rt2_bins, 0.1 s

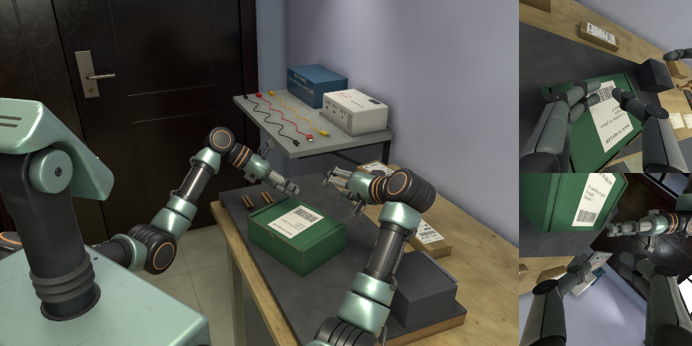R 698 -41 257, 40 82 -41, -46 57 68, 40, tips 0 -29 146, 12 28 147, -12 28 146. L 721 100 192, 40 -71 -57, -58 -68 45, 16, tips 0 18 146, 12 -15 147, -12 -15 147. Base. Camera -116 -427 772, 70 53 -47, 59 -80 -3

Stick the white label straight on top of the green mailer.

0 128 128 128 128 128 128 174 128 128 128 128 128 128 128 128 128 125 134 136 128 128 128 172 128 128 128 128 128 128 128 128 128 128 128 128
